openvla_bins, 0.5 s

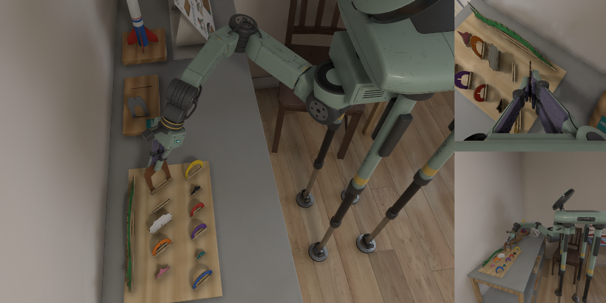R -209 38 1090, -37 76 53, -66 -62 42, 3. Base. Camera 1065, -2 -55 -84

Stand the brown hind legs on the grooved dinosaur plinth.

117 71 108 128 130 131 0 128 128 128
